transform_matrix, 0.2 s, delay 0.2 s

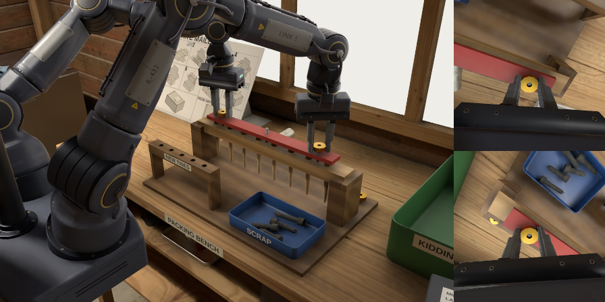R 523 -377 1015, 0 0 -100, -67 75 0, 27. L 523 -77 1016, 0 0 -100, -27 96 0, 27. Base. Camera -239 -841 1492, 62 62 -48, 69 -72 -4
right matrix: -0.746 -0.666 -0.001 0.523 -0.666 0.746 -0.003 -0.377 0.002 -0.001 -1.000 1.015; gripper: 0.027
left matrix: -0.963 -0.269 -0.003 0.523 -0.269 0.963 0.003 -0.077 0.002 0.003 -1.000 1.016; gripper: 0.027
base: 0.000 0.000 0.000

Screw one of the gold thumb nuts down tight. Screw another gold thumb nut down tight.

right matrix: -0.995 0.103 0.004 0.524 0.103 0.995 -0.005 -0.377 -0.005 -0.005 -1.000 1.014; gripper: 0.039
left matrix: -0.848 0.531 0.000 0.522 0.531 0.848 0.004 -0.076 0.002 0.003 -1.000 1.015; gripper: 0.039
